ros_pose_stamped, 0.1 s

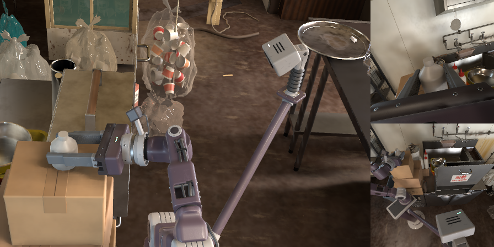R 303 151 537, 80 58 -17, 59 -81 1, 54. Camera -410 645 1300, 48 -62 -62, -73 -67 10
pose: {position: {x: 0.3034, y: 0.1511, z: 0.5373}, orientation: {x: -0.728, y: -0.239, z: -0.611, w: 0.197}}
gripper: {position: 0.0539}

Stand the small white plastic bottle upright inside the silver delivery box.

pose: {position: {x: 0.3033, y: 0.1511, z: 0.5372}, orientation: {x: -0.728, y: -0.239, z: -0.611, w: 0.198}}
gripper: {position: 0.0442}
